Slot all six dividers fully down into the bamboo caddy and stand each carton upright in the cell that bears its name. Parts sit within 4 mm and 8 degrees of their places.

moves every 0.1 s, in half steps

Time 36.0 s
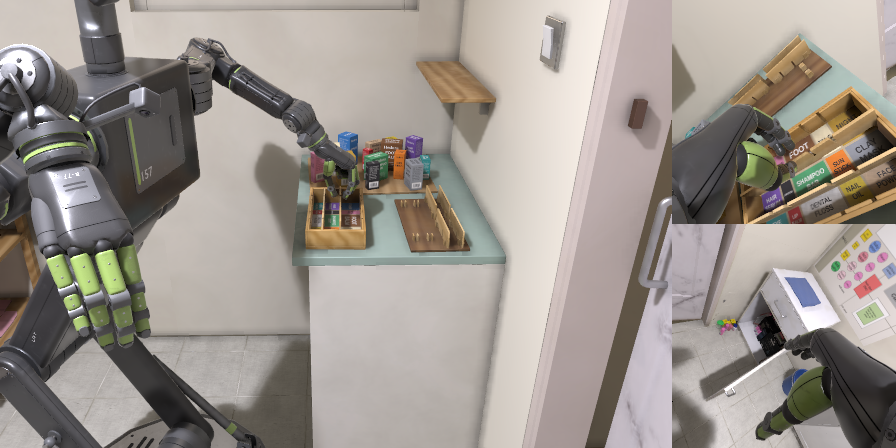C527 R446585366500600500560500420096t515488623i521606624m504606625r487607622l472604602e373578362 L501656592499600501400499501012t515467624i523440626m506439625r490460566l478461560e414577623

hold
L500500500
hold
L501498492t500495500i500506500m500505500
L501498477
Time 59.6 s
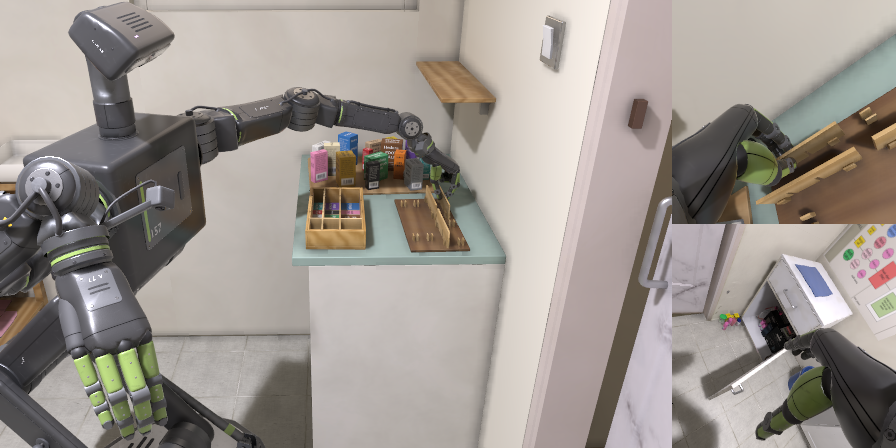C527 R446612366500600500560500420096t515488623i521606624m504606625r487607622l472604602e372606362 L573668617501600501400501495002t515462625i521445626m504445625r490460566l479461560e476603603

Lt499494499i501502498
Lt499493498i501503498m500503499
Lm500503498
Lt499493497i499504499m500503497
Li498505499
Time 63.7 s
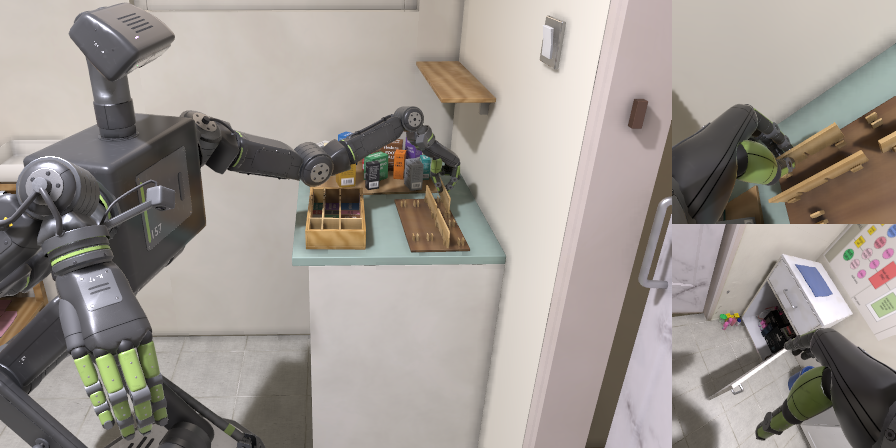C527 R447612366500600500560500420096t515488623i521606624m504606625r487607622l472604602e372606362 L573662617500600502400501493000t514461624i520446625m504446624r490460566l479461560e483633586

L498442480500478500500
L489446471501470498500
L474454466503464499500
L456466466502462501500
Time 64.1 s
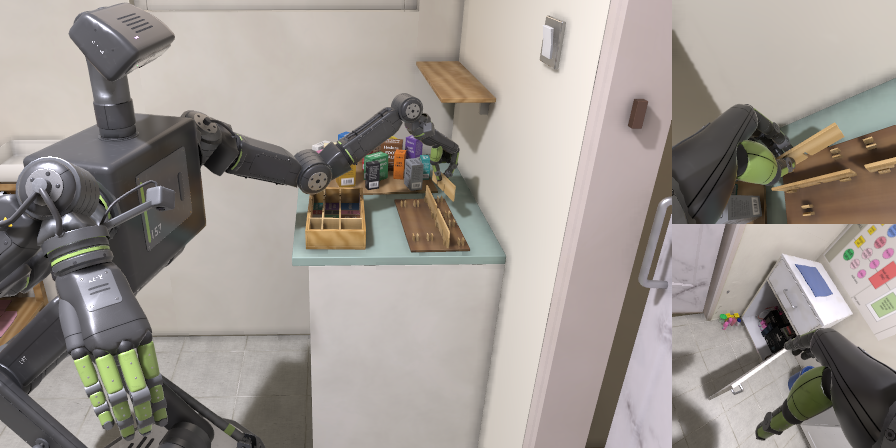C527 R447613366500600500560500420096t515488623i521606624m504606625r487607622l472604602e372606362 L571653612501600503404502474000t514461624i520446625m504446624r490460566l479461560e482637584

L442474466500462500500
L427486465500460500500
L414494467499460502500
L408498467499462502500e468552483
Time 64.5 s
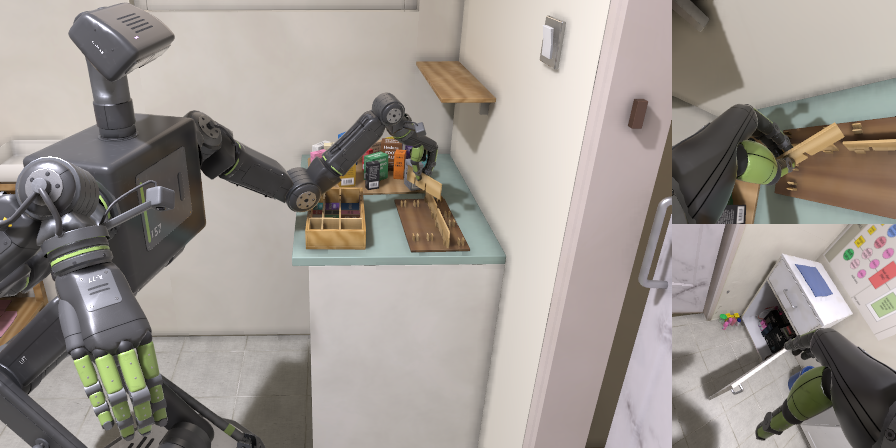C527 R446613366500600500560500420096t515488623i521606624m504606625r487607622l472604602e372606362 L556649605502600504415503447000t514461624i520446625m504446624r490460566l479461560e476648582

L408500467501462503500
L413502469501464503500
L499500502500500500500
L497496501500498500500
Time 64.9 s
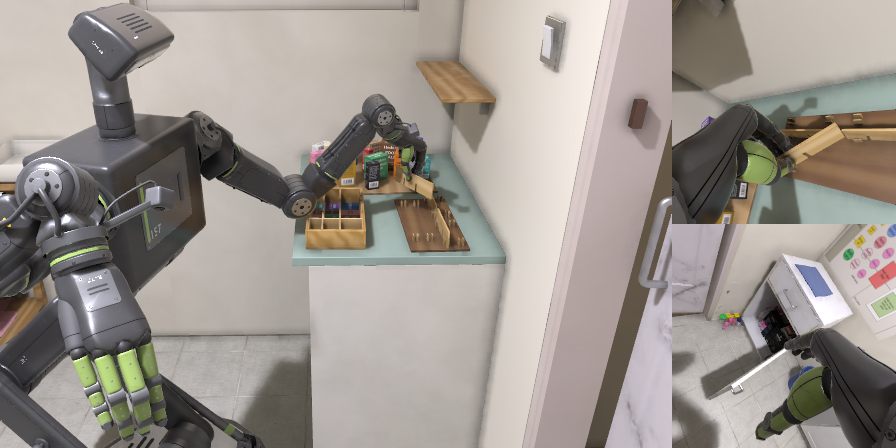C527 R446613366500600500560500420096t515488623i521606624m504606625r487607622l472604602e372606362 L548648602503600504421505438000t514461624i520446625m504446624r490460566l479461560e473652580

hold
hold
hold
hold
R500488500e500490500 L500488500e498492499
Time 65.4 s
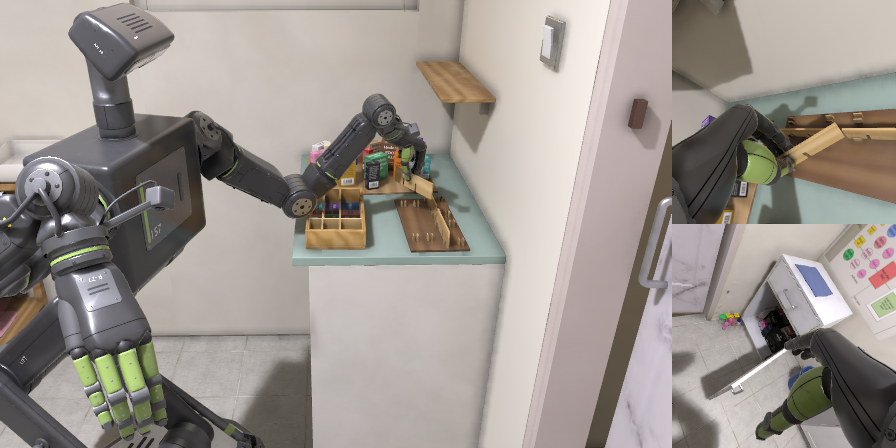C527 R446613366500600500560500420096t515488623i521606624m504606625r487607622l472604602e372606362 L548648602501600504422504438000t514461624i520446625m504446624r490460566l479461560e473652580

R500472500e500472500 L500472500e498476499
R500456500e500458500 L499456502e500460500
R499448502e503452499 L497448501e502454501
R497446501e504454499 L498448499e502454501
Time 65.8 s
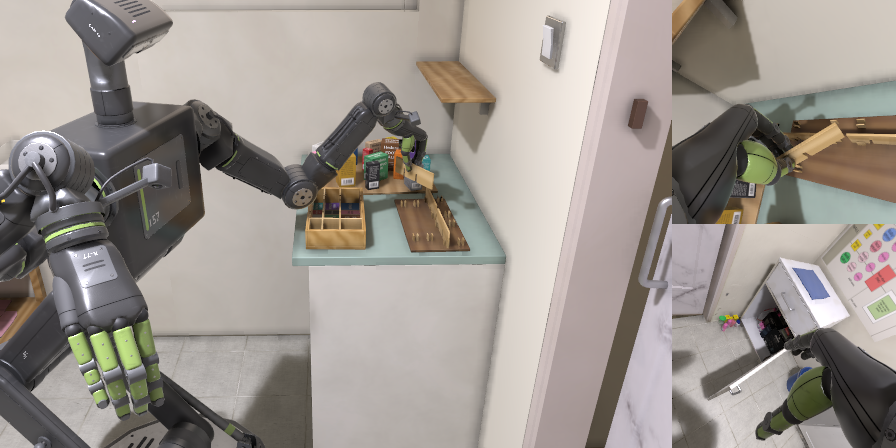C527 R447606366500600500560500420096t515488623i521606624m504606625r487607622l472604602e373598361 L548642602501600504421504438000t514461624i520446625m504446624r490460566l479461560e474644580

R498454499e502458501 L500454500e500458500
R500458500e500458500 L500458500e498460499
R500460500e498458499 L499458502e498460499
R498466499e496464501 L500466500e494464500
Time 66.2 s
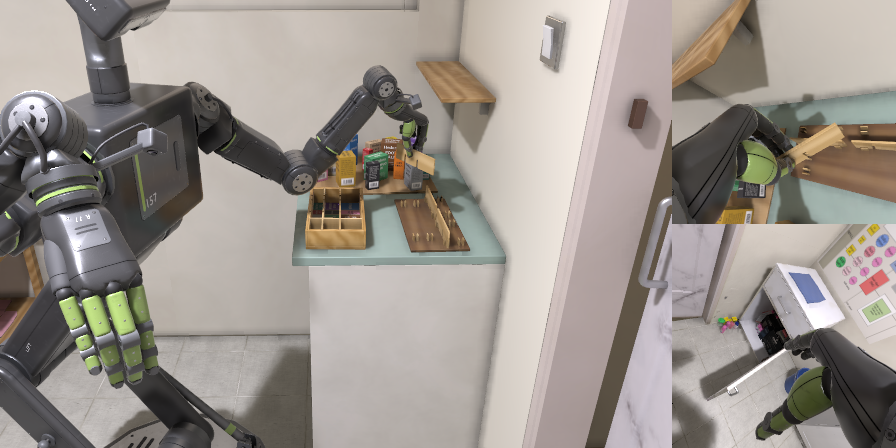C527 R447595366500600500560500420096t515488623i521606624m504606625r487607622l472604602e373588361 L548631602501600504421504438000t514461624i520446625m504446624r490460566l479461560e474635580

R497482501e495478503 L500480500e494478500
L498494499e496494499
hold
hold
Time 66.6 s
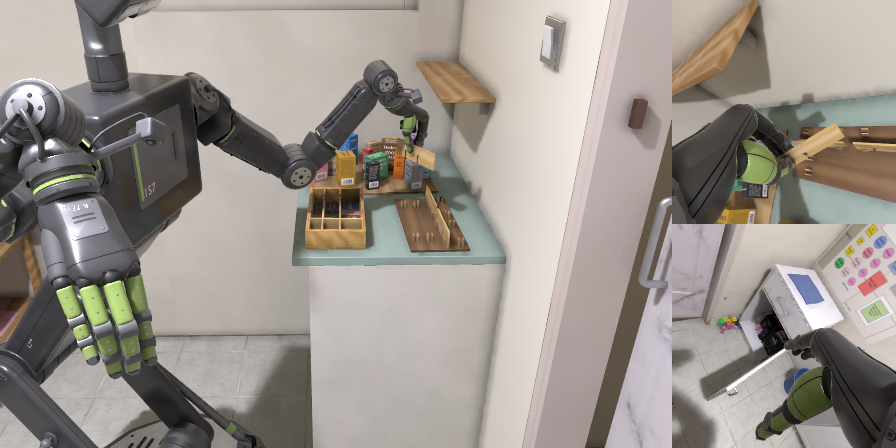C527 R447593366500600500560500420096t515488623i521606624m504606625r487607622l472604602e372586362 L548629602501600504421504438000t514461624i520446625m504446624r490460566l479461560e473632580

hold
hold
L499498502501500498500e511506474
Le528512436
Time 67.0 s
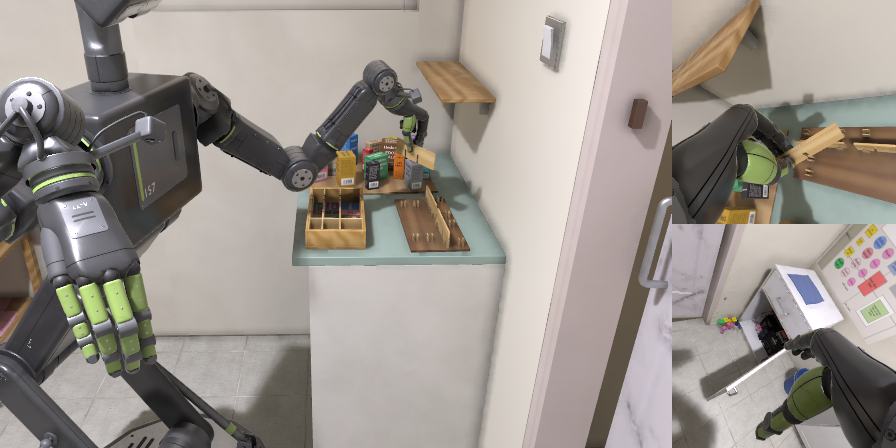C527 R446592366500600500560500420096t515488623i521606624m504606625r487607622l472604602e372586362 L549628603502600504421504438000t514461624i520446625m504446624r490460566l479461560e474633578

Le537510413
L498500499e541500408
R498498499 L497500501e541488408
Le541478408
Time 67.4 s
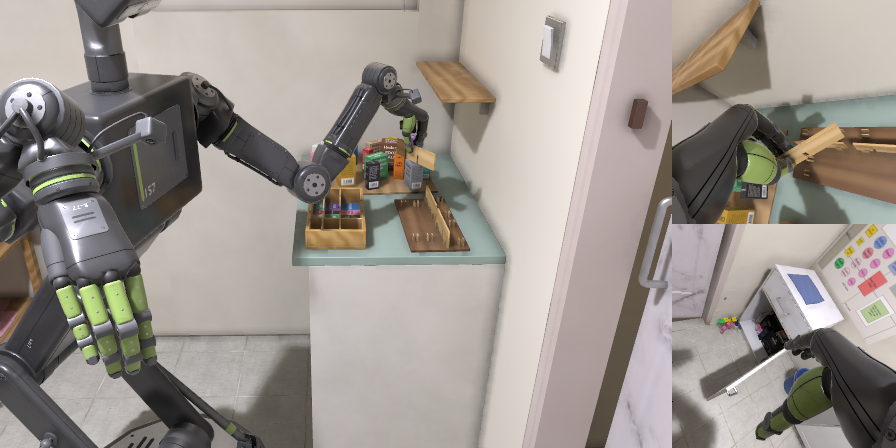C527 R447593366500600500560500420096t515488623i521606624m504606625r487607622l472604602e372586362 L549628602502600504421504439000t514461624i520446625m504446624r490460566l479461560e482633559

L497500501500500500500e540468412
Le537458413
L497500501e536446417
L497500501e532438422
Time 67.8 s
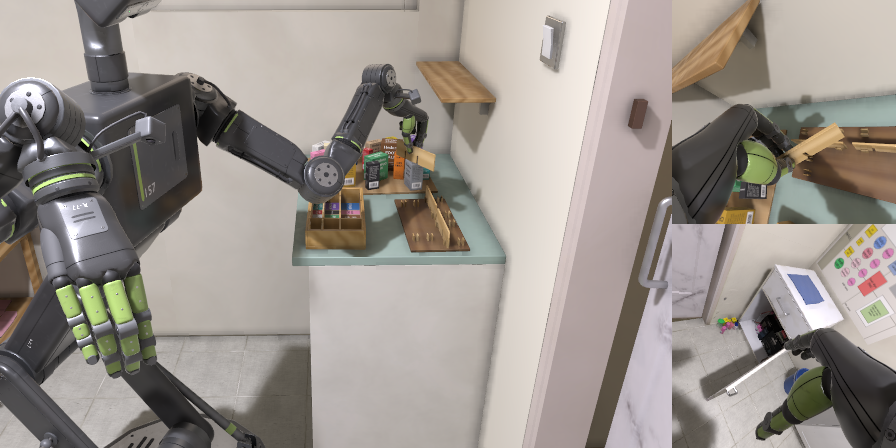C527 R447593366500600500560500420096t515488623i521606624m504606625r487607622l472604602e372585362 L549628602503600504421504439000t514461624i520446625m504446624r490460566l479461560e490624540

L497500501499498502500e531428428
L497500501e528420436
L497500501e523416444
L497500501e518410451
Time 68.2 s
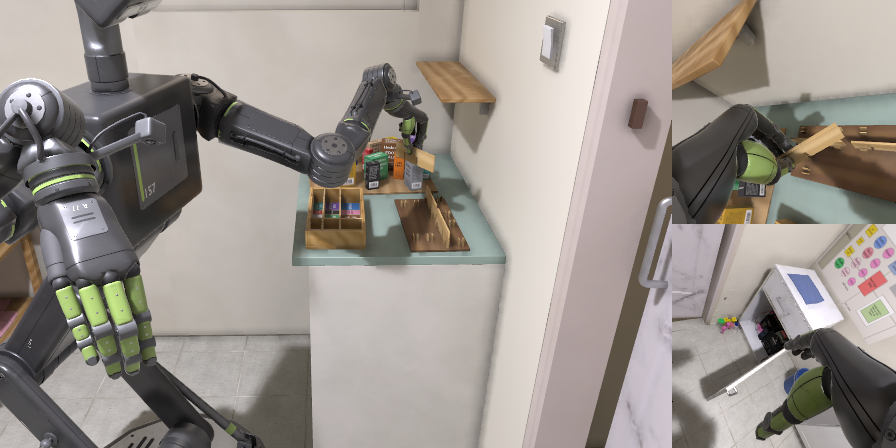C527 R447593365500600500560500420096t515488623i521606624m504606625r487607622l472604602e372586362 L548629602502600503421504438000t514461624i520446625m504446624r490460566l479461560e496608526

Le513406460
L498500499e510404472
Le505398479
Re500502500 L498500499e501408490
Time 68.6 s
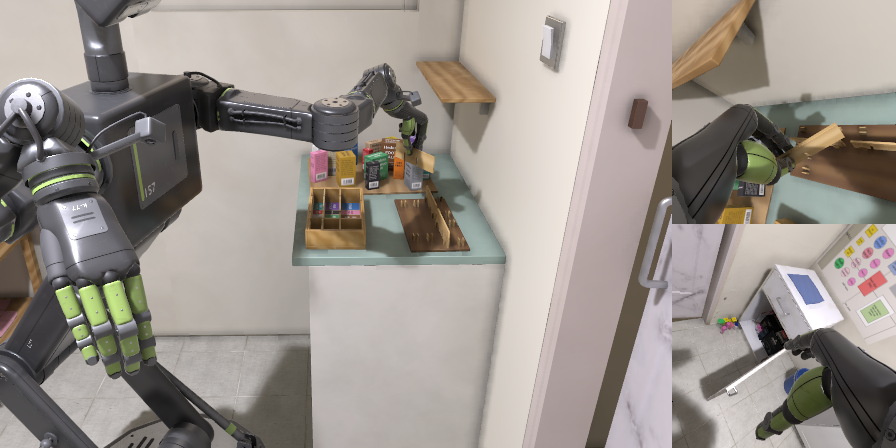C527 R447593365500600500560500420096t515488623i521606624m504606625r487607622l472604602e372586362 L548628602502600504421504438000t514461624i520446625m504446624r490460566l479461560e498587520

L500498500e498446493
hold
hold
hold
hold
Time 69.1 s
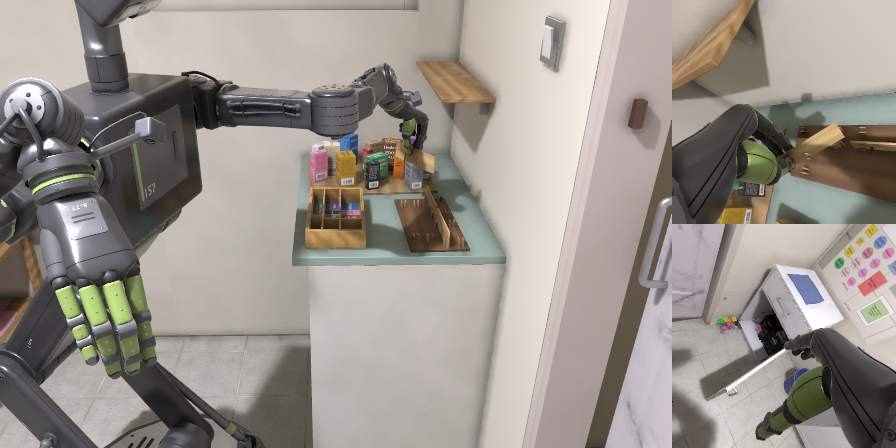C527 R447593365500600500560500420096t515488623i521606624m504606625r487607622l472604602e372586362 L549628602502600504422504438000t514461624i520446625m504446624r490460566l479461560e498580519

Le501486504
L497500501e499462504
Le497446508
Le495442509
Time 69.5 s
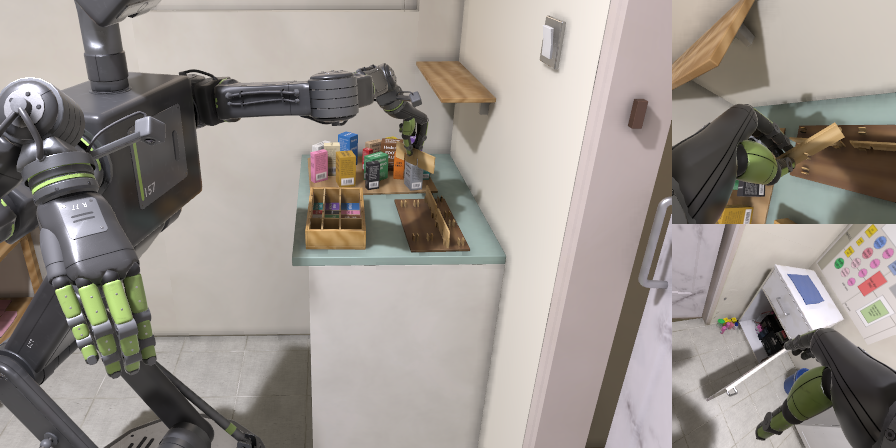C527 R446593365500600500560500420096t515488623i521606624m504606625r487607622l472604602e372586362 L548628602502600504422504438000t514461624i520446625m504446624r490460566l479461560e498573520

L498500499e494450511
hold
hold
hold
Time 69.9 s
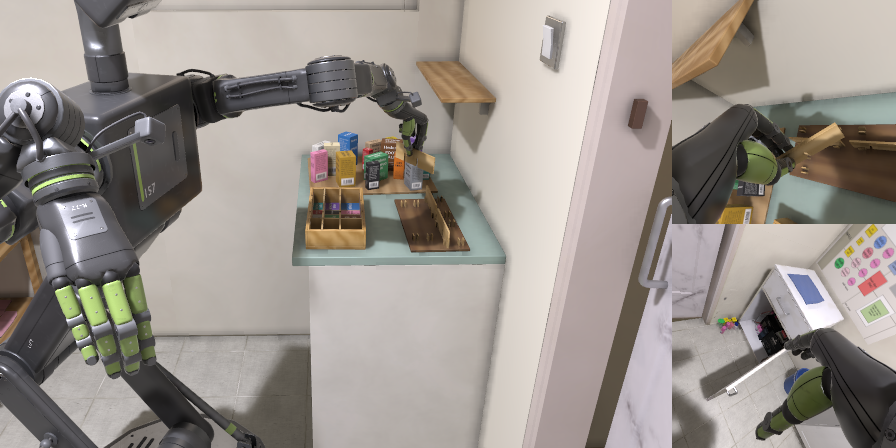C527 R446593365500600500560500420096t515488623i521606624m504606625r487607622l472604602e372586362 L548628602502600504422505438000t514461624i520446625m504446624r490460566l479461560e497567521

L498504493499494502500
L493508483499486502500e492492480
L472516476500476500500e484474472
L450522473500470500500e479466463
